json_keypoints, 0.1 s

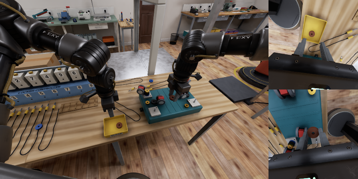R 541 -136 171, 0 0 -100, -89 -45 0, 32. L 402 171 171, 0 0 -100, 91 42 0, 43. Base. Camera 131 11 602, 70 12 -70, 16 -99 0
{"right": {"points": [540.7, -136.5, 291.1, 564.0, -124.4, 171.1, 517.3, -148.2, 171.1]}, "left": {"points": [402.4, 170.6, 290.8, 430.9, 184.2, 170.7, 373.4, 157.4, 170.8]}, "base": [0.0, 0.0, 0.000]}

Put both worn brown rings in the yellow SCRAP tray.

{"right": {"points": [541.0, -133.2, 291.2, 549.9, -128.8, 171.2, 532.0, -137.9, 171.2]}, "left": {"points": [402.0, 173.8, 290.6, 430.6, 187.2, 170.6, 373.1, 160.3, 170.7]}, "base": [4.6, 0.2, 0.080]}
